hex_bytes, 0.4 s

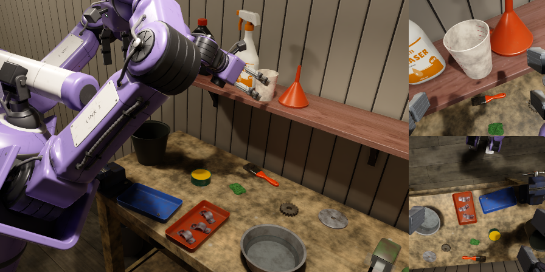R -178 295 856, 0 100 0, -52 0 86, 128. L 163 416 1135, 62 56 54, 62 6 -78, 128. Camera 881, 2 48 88, 100 -4 0

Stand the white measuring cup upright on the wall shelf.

8008008008008008000017F88007F3800800800000
